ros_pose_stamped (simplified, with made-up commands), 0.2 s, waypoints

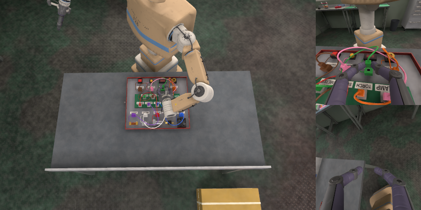R 465 -350 283, 59 2 -80, -53 -74 -41, 27, tips 0 -22 146, 0 22 146. L 193 297 74, -46 -73 -51, -84 54 -2, 8, tips 0 12 146, 0 -13 146. Base. Camera 615 741 1437, -22 -26 -94, -76 65 0
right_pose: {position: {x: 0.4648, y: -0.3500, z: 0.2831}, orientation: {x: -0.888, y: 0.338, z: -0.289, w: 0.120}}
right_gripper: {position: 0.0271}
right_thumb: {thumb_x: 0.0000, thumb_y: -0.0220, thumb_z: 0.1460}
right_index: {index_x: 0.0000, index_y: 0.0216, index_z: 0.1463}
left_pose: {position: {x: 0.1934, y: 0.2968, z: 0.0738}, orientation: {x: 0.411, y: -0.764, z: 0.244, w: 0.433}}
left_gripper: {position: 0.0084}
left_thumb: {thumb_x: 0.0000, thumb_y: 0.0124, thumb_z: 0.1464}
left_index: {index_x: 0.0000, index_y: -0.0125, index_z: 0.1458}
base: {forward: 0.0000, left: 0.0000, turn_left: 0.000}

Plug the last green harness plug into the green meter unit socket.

right_pose: {position: {x: 0.4654, y: -0.3499, z: 0.2829}, orientation: {x: -0.888, y: 0.338, z: -0.289, w: 0.120}}
right_gripper: {position: 0.0273}
right_index: {index_x: 0.0000, index_y: 0.0217, index_z: 0.1462}
left_pose: {position: {x: 0.1953, y: 0.2967, z: 0.0603}, orientation: {x: 0.409, y: -0.769, z: 0.236, w: 0.431}}
left_gripper: {position: 0.0000}
left_thumb: {thumb_x: 0.0000, thumb_y: -0.0012, thumb_z: 0.1407}
left_index: {index_x: 0.0000, index_y: 0.0047, index_z: 0.1385}
